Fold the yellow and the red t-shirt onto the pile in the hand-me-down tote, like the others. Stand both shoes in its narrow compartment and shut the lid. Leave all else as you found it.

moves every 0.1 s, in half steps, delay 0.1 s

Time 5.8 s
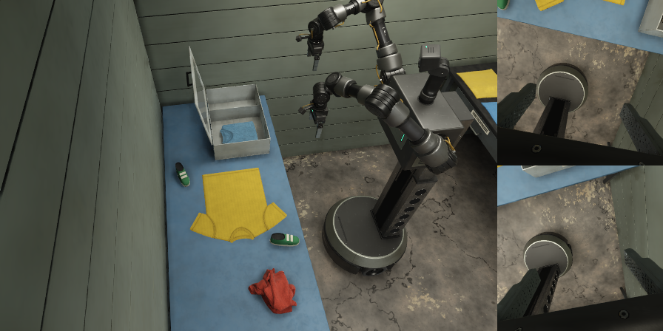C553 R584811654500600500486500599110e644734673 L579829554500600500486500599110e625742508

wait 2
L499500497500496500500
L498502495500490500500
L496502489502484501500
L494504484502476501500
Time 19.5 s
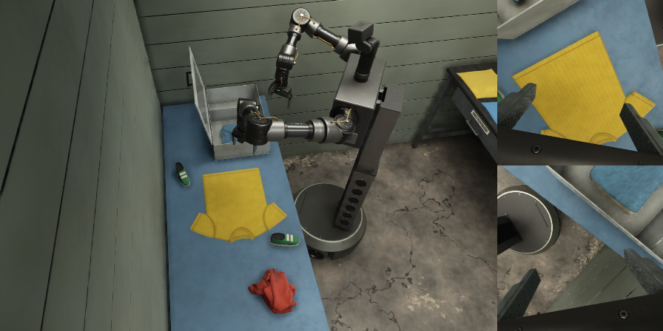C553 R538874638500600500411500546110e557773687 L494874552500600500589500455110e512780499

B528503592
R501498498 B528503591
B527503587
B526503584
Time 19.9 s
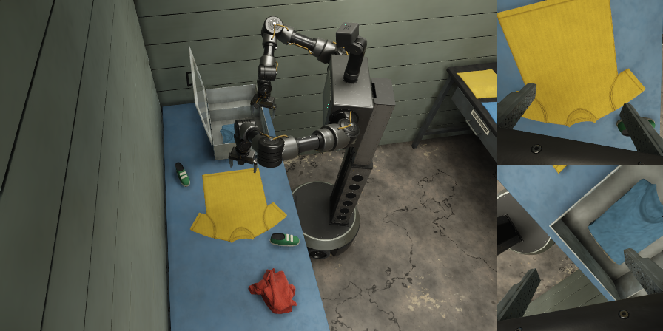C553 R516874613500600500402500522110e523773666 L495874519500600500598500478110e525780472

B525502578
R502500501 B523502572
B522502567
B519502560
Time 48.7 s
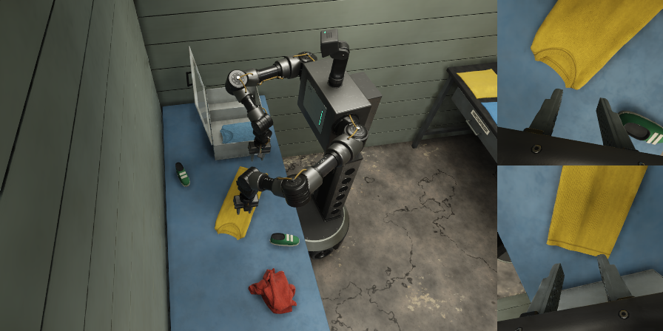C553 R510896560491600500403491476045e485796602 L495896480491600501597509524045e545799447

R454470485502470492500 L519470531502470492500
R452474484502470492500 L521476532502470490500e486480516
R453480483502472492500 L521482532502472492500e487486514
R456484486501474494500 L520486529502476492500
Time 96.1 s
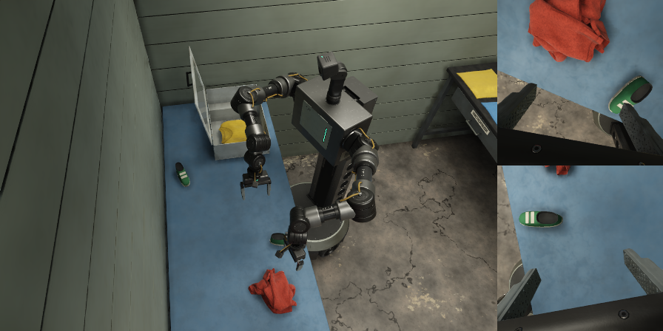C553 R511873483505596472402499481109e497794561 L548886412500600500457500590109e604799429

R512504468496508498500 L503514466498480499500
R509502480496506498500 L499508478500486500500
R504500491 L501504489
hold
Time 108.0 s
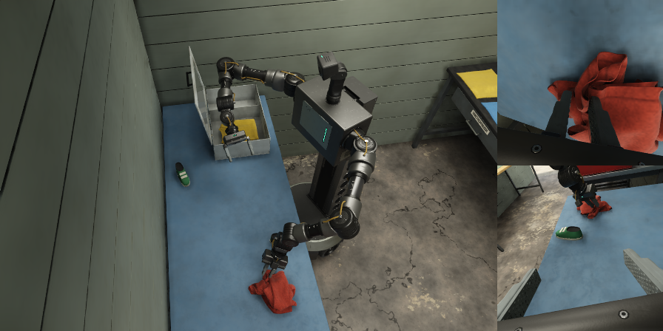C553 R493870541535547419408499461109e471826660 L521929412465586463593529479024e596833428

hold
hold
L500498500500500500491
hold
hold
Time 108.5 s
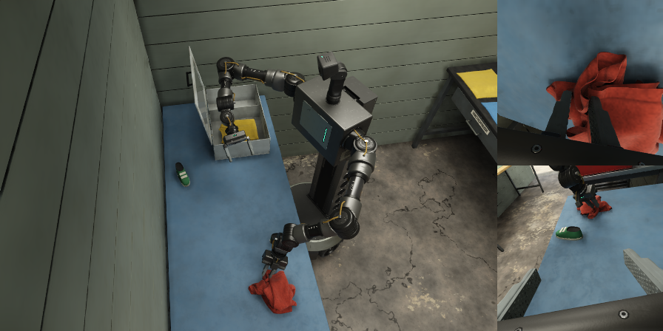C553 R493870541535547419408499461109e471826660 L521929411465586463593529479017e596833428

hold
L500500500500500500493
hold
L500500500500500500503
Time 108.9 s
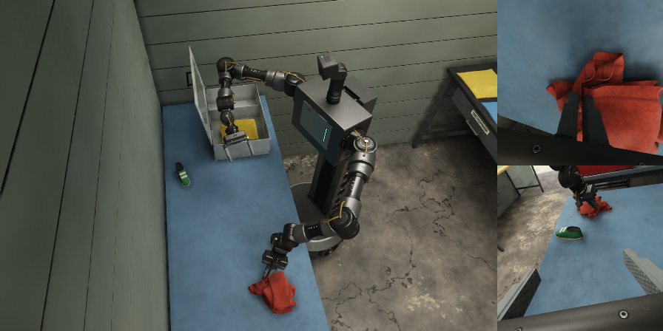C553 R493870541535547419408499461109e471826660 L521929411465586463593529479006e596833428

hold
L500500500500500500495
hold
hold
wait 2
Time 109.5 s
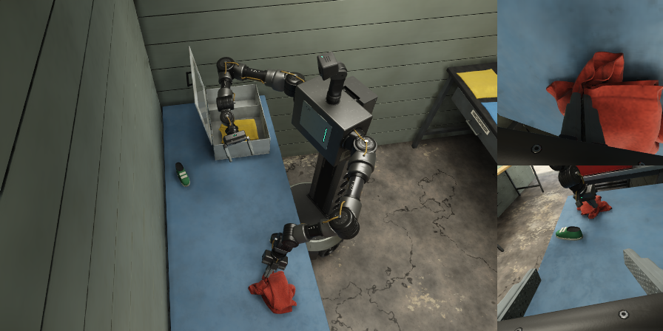C553 R493870541535547419408499461109e471826660 L521929411465586463593529479002e596833428

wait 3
R500496500 L502496501
R500486500e500482500 L502486501e497482501
R500472500e500466500 L500472500e495466502
R502456501e500454500 L498456499e495454502
R502448501e500452500 L502448501e500450500
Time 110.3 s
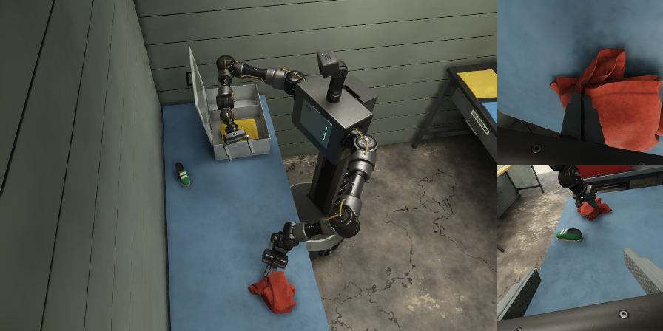C553 R493865541535547419408499461109e471820660 L521924411465586463593529479002e596827428

R502440501e501446503 L502438501e503446499
R500452500e500454500 L502450501e503456499
R500458500e500460500 L500458500e500460500
R500462500e500462500 L500464500e497460501
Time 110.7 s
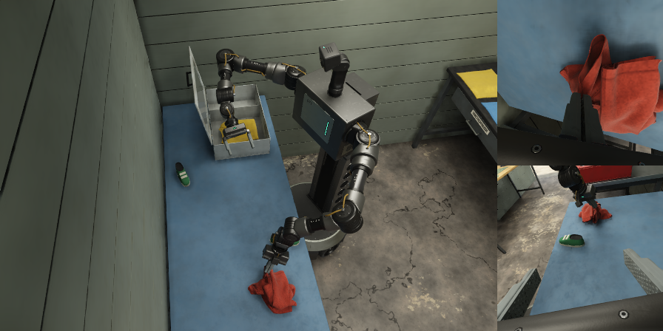C553 R493854541535547419408499461109e471811660 L521914411465586463593529479002e596818428

R500460500e500460500 L498460499e497458501
R502460501e500460500 L500458500e500460500
R502460501e500460500 L500460500e500462500
R502462501e500462500 L502462501e499462502
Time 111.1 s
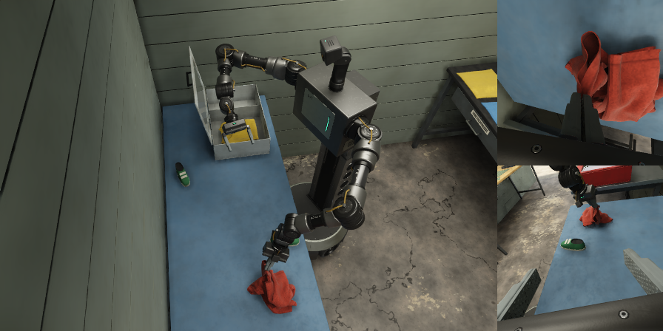C553 R493846541535547419408499461109e471803660 L521906411465586463593529479002e596810428

R500456500e500456500 L502458501e500458500
R498460499e500460500 L500460500e500460500
R500464500e500464500 L500464500e500464500
R500476500e500470500 L500474500e497472503
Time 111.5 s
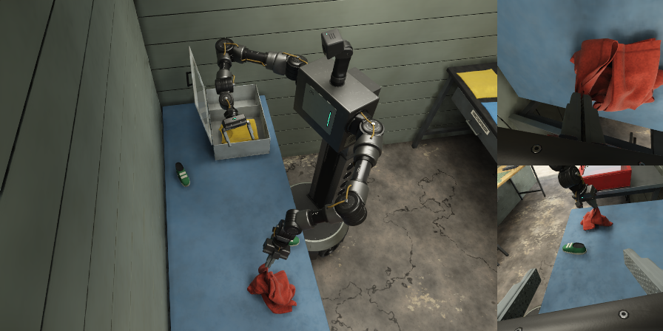C553 R493839541535547419408499461109e471795660 L521898411465586463593529479002e596802428

Re500480500 Le497482503
hold
hold
R500498500
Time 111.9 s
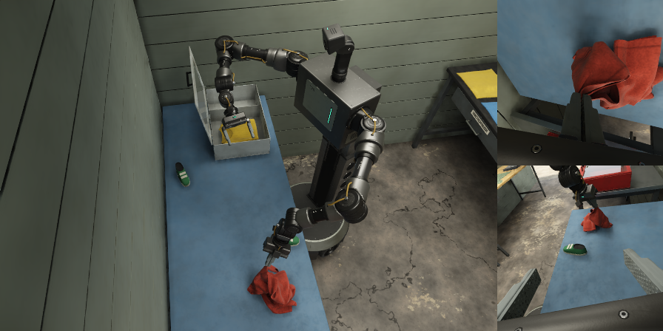C553 R493838541535547419408500461109e471793660 L521897411465586463593529479002e596800429

hold
hold
hold
hold
hold
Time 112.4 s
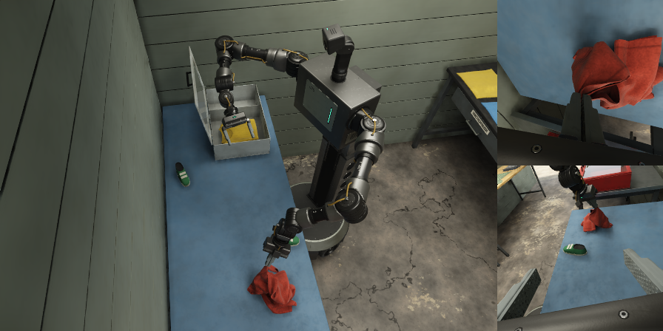C553 R493837541535547419408499461109e471793660 L521897411465586463593529479002e596800428

hold
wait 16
R500500500 L500492500502498501500
R500502500 L498484499
R499504502 L496470498504496500500
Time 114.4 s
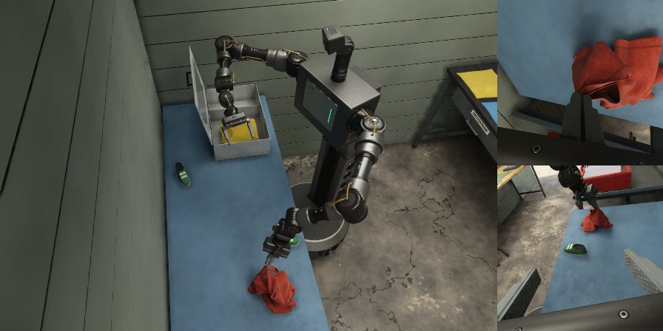C553 R493837541535547419408499461109e471793660 L521895411465586464593529480002e596799428

R498506504 L497458497505496498500
R496508505 L495442496509494500500
R496510505 L495432497511492501500
R496512505 L493422497511492501500
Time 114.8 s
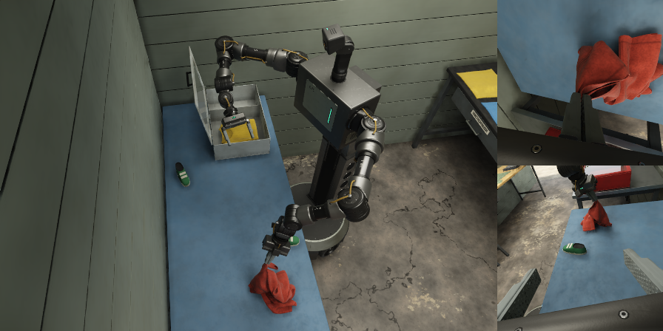C553 R492839541535547419408500461109e471794660 L520885411466588467594530485002e597793427

R496512505 L493418497511492501500
R496514505 L492416498513492501500
R496514505 L494414499513490501500e501446503
R496514505 L494414499513490500500
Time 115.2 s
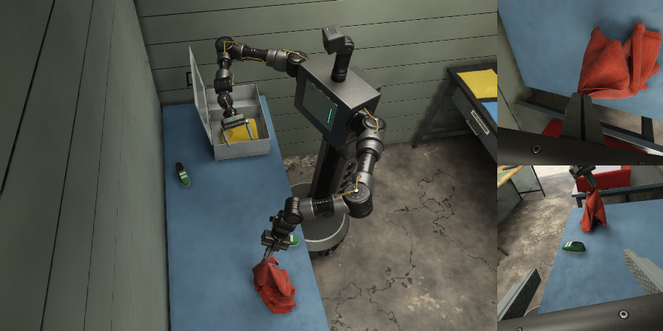C553 R491842542535547419408500461109e471795661 L519868410467590472594532493002e599784427

R496512505 L493416501512490499500
R496512505 L493418501511492501500
R497512503500502500500 L494416499511492501500
R495514502 L496410500510494502500
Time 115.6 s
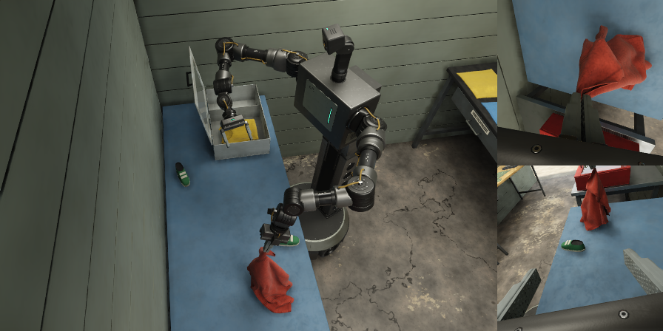C553 R490844543534547419408499461109e472796661 L517852410469592477595532501002e599775428

R495514502500504500500 L495404502508496502500
R494514504498506499500 L497400503504498502500
R496514505498506499500 L496396505504498502500e499440517
R496516505500506500500 L497394507504496502500e500428524
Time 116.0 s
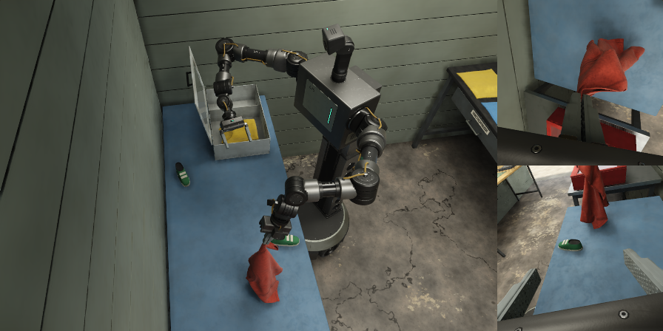C553 R489847543532546417407500464109e472798662 L516832411467593481594534504002e599765431

R497514503500506500500 L497394507505496503500e497420530
R497514503 L495394506e497422534
R497514503498504499500 L495396506505498503500e493430534
R495516502500506500500 L496402509504496502500e492438536
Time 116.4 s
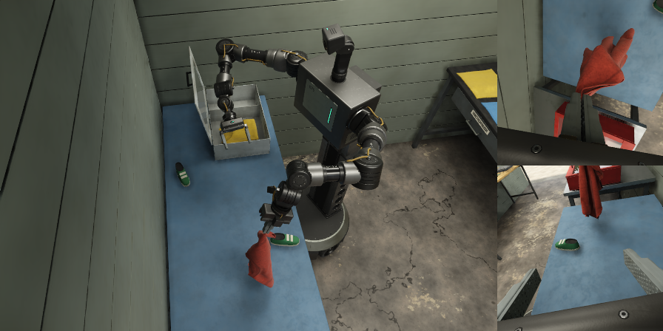C553 R489850544530546416406500467109e473800663 L516812412466593483593535507002e598750437

R495516502500506500500 L496410509505496503500e492442536
R495512502500506500500 L495422511504498502500
R496512505 L495432511504498502500
R497512503498504499500 L494448513504498502500e490470526
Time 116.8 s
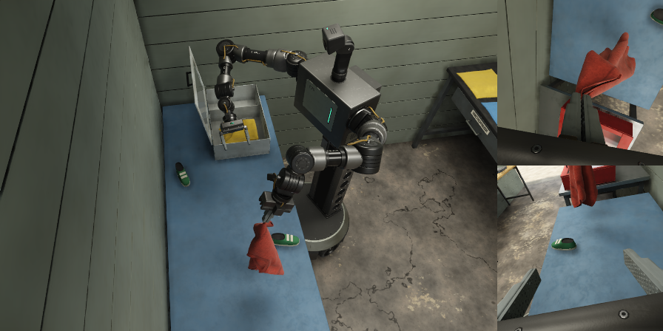C553 R487853544526546415404500470109e473801664 L515796414465593485593536509002e596741443

R495512502498504499500 L494460513505496503500e495472524
R494512504 L492474518505498503500e496478518
R496510505500502500500 L489480528
R497510503 L487486542504500502500
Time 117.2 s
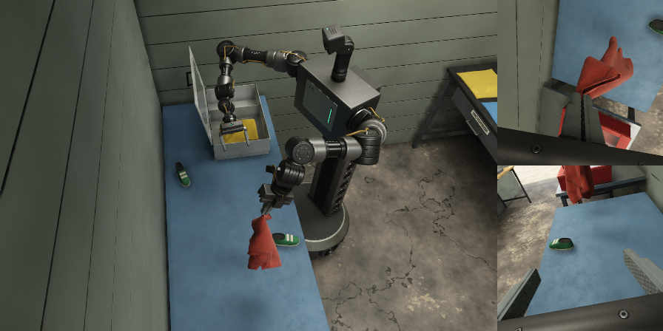C553 R486855545525545414404500472109e474803664 L513789418464593487592537512002e595736447

R497510503 L485486557504500502500
R496508505 L481486570504502500500e497480521
R495508506 L479488583504502500500e495476524
R493508506 L479490594504500500500e494480523
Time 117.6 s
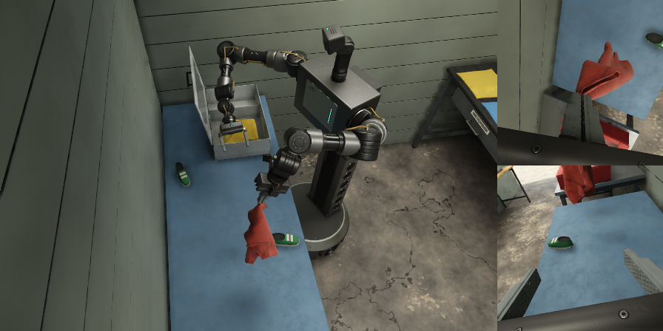C553 R486857545525545414404500472109e474804665 L510787431464593490592537512002e595733451

R494508504 L475490601505500503500e489486519
R497508503 L475492601506502501500e483488518
R497508503 L477496597e480490519
R497506503 L480498586504502500500e480492519
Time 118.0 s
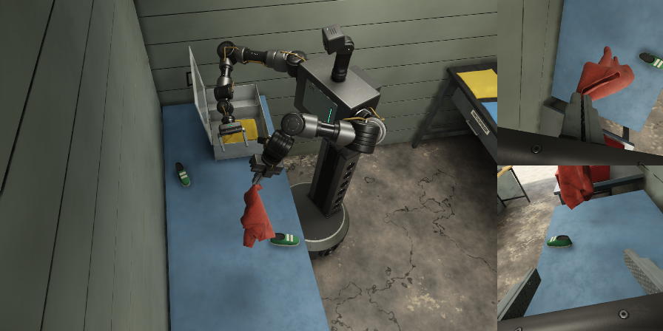C553 R484859546525545414404500472109e474804665 L505785451463593493592537513002e592730455

R497504503 L483500569e485488522
R498502504 L487498551e493486521
L493498534502500501500e496486518
L497498516
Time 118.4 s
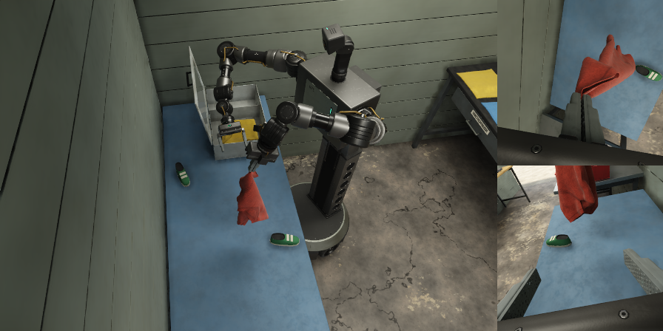C553 R484859547525545414404500472109e474805665 L502786462463593494592537513002e590728459

hold
hold
hold
hold
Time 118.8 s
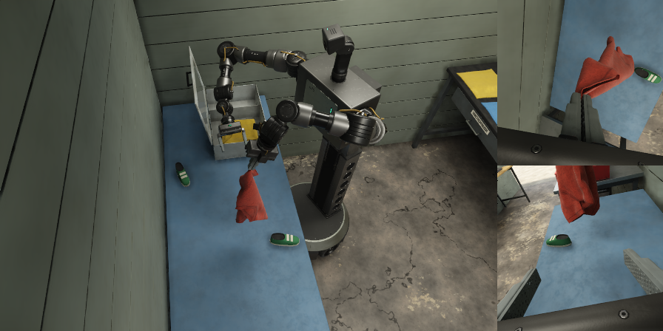C553 R484859547525545414404500472109e474805665 L502785462463593495592537513002e590727459

hold
hold
hold
hold
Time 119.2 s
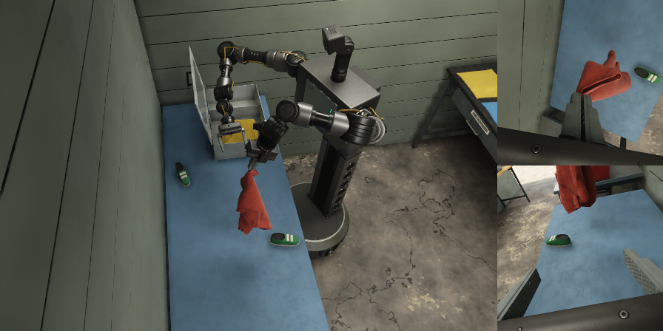C553 R484859547525545414404500472109e474805665 L502785462463593495592537513002e590727459

hold
hold
R500500500
hold
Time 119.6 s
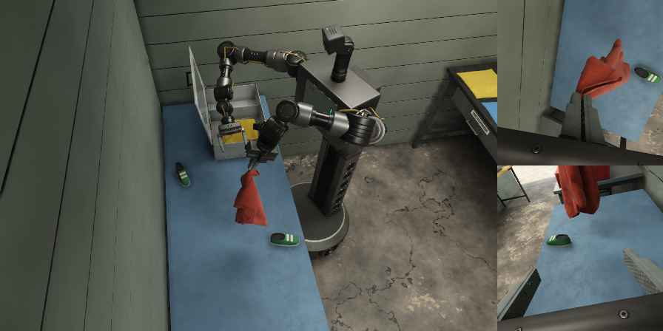C553 R484859547525545414404500472109e474805665 L502785462463593495592537513002e590727459

hold
hold
hold
hold
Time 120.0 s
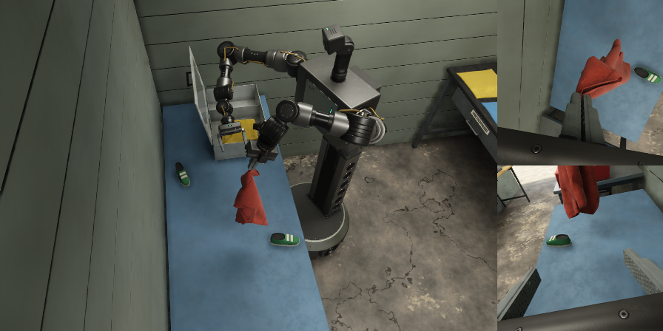C553 R484859547525545414404500472109e474805665 L502785462463593495592537513002e590727459

hold
hold
hold
hold
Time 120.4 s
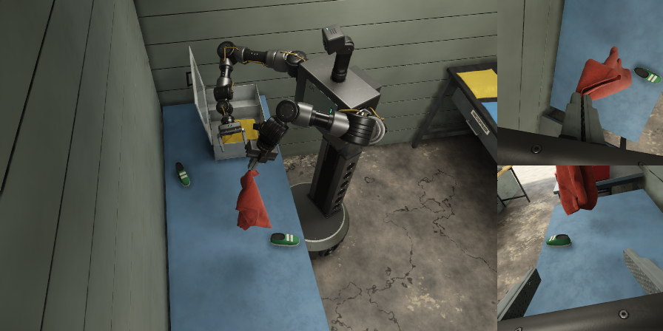C553 R484859547525545414404500472109e474805665 L502785462463593495592537513002e590727459

hold
hold
hold
hold
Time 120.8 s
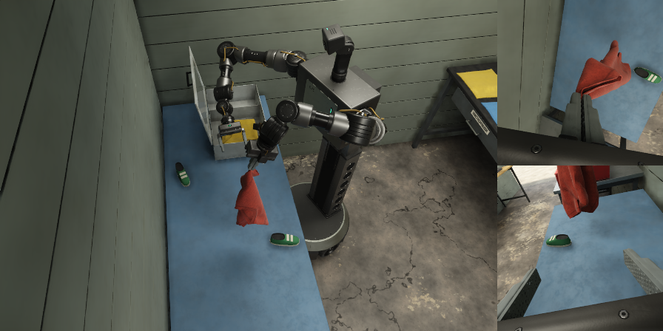C553 R484859547525545414404500472109e474805665 L502785462463593495592537513002e590727459

hold
hold
hold
hold
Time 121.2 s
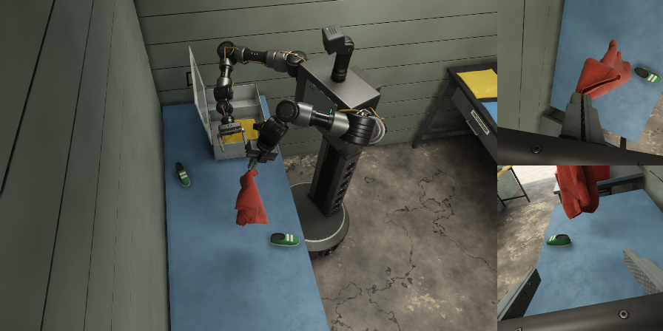C553 R484859547525545414404500472109e474805665 L502785462463593495592537513002e590727459

hold
hold
hold
hold
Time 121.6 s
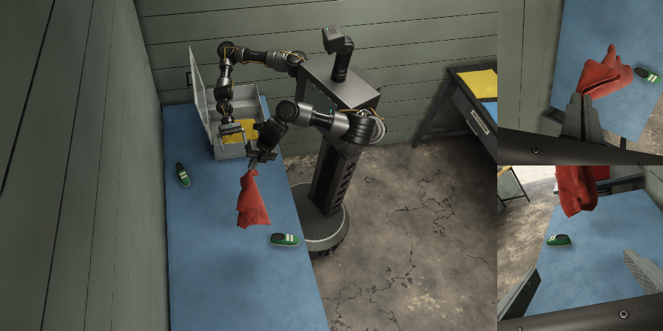C553 R484859547525545414404500472109e474805665 L502785462463593495592537513002e590727459

hold
hold
hold
hold
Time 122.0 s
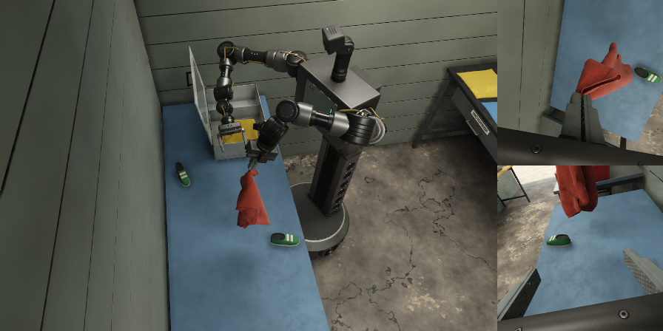C553 R484859547525545414404500472109e474805665 L502785462463593495592537513002e590727459

hold
hold
hold
hold
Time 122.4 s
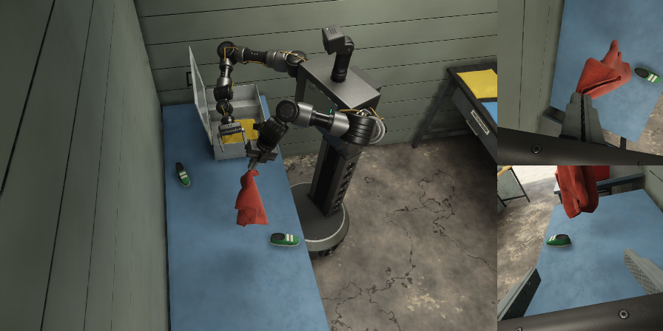C553 R484859547525545414404500472109e474805665 L502785462463593495592537513002e590727459

hold
hold
hold
hold
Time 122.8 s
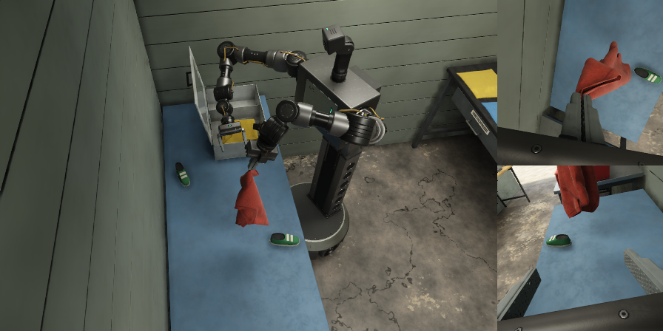C553 R484859547525545414404500472109e474805665 L502785462463593495592537513002e590727459

hold
hold
hold
hold
hold
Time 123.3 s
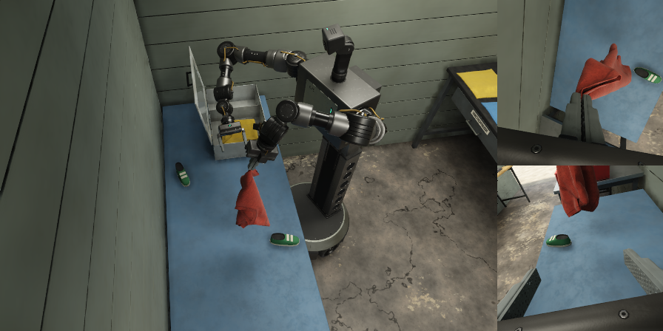C553 R484859547525545414404500472109e474805665 L502785462463593495592537513002e590727459

hold
hold
hold
hold
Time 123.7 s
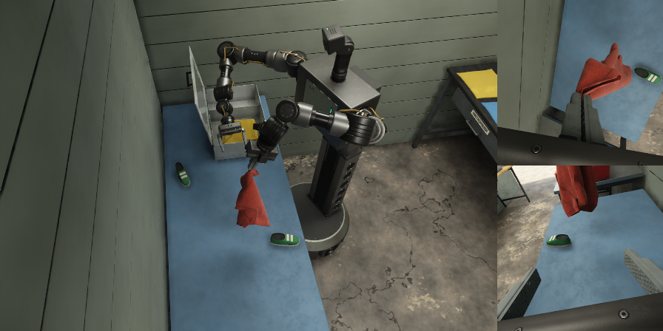C553 R484859547525545414404500472109e474805665 L502785462463593495592537513002e590727459

L501500503500504500500
L501500503500508500500
L502500505500512500500
L502498505500516500500
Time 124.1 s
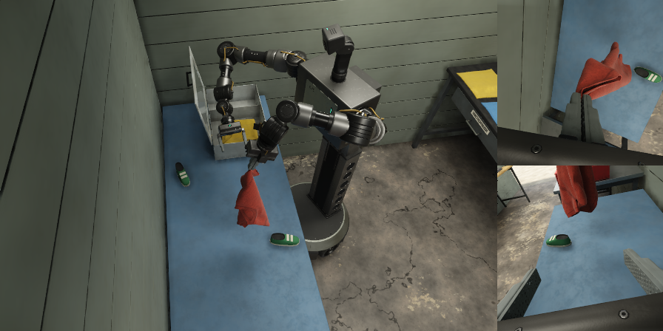C553 R484859547525545414404500472109e474805665 L502786463463593496592537510002e590728459

L503498508500520500500
L503498508500522500500
L503500508500524500500
L503500508502524501500
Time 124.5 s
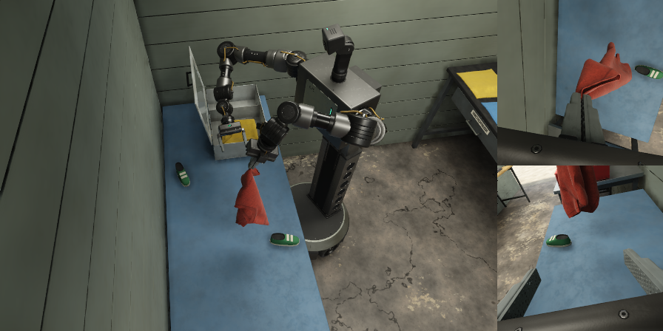C553 R484859547525545414404500472109e474805665 L503785464463593501593537497002e591728458

L501500507502524501500
L503500508500526500500
L503500508500526500500
L502498510500524500500
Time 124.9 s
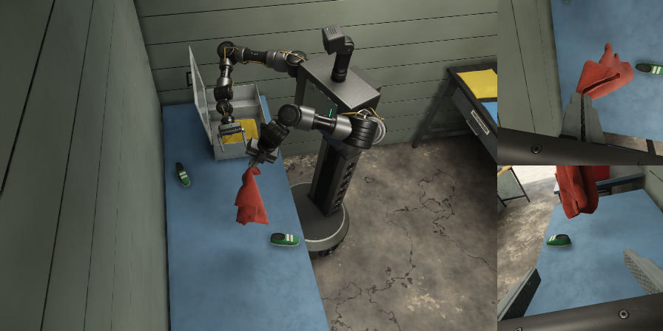C553 R484859547525545414404500472109e474805665 L503786466464593508591537481002e592729457

L502498510499524502500
L505498509499526502500
L506500507500526500500
L503500508500526500500
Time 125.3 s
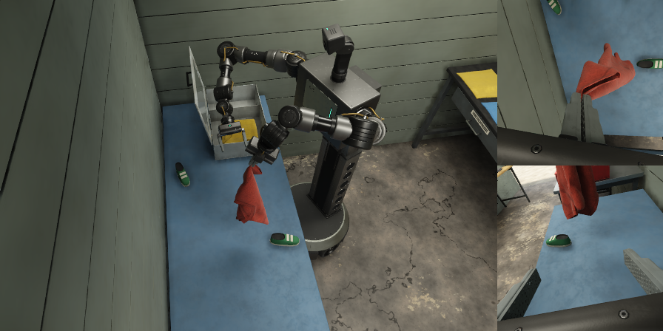C553 R484859547525545414404500472109e474805665 L503785468465593514586538466002e592729456

L503500508500524500500
L503498508500524500500
L503498508500524500500
L503498508500526500500
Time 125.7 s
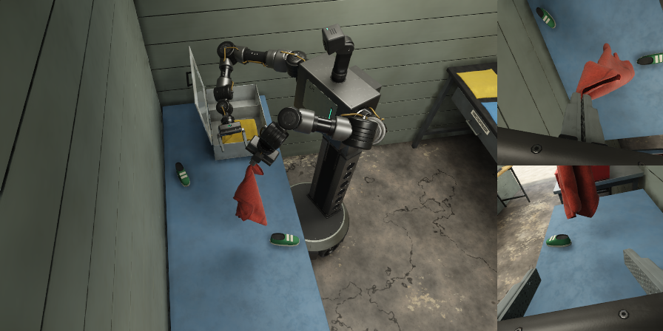C553 R484859547525545414404500472109e474805665 L504785469468593519579537452002e591729457

L505500509500524500500
L505500509500524500500
L505500509500526500500
L503498508500526500500
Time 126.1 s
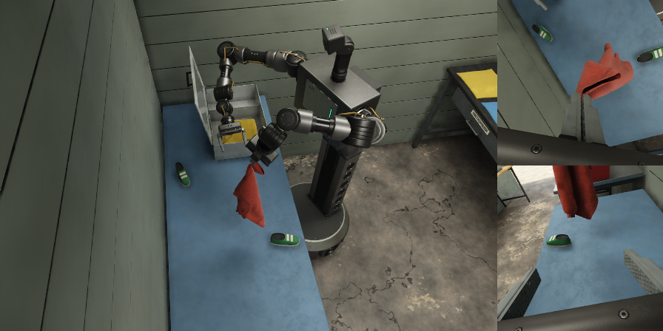C553 R484859547525545414404500472109e474805665 L505785471472593525570537439002e590728458

L503500508500524500500
L503500508500522500500
L506500507500522500500
L505498504500520500500
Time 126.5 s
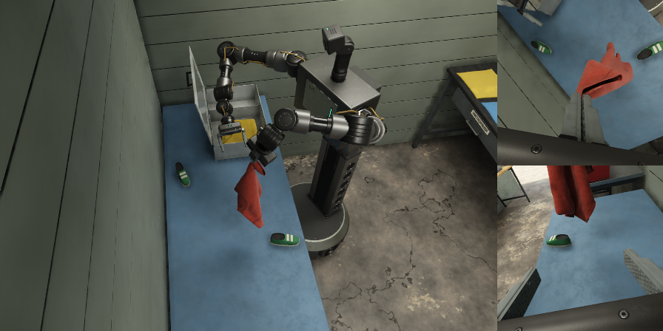C553 R484859547525545414404500472109e474805665 L505785472476593529559537428002e588728460

L505498504500516500500
L503500503500510500500
L501500503500508500500
hold
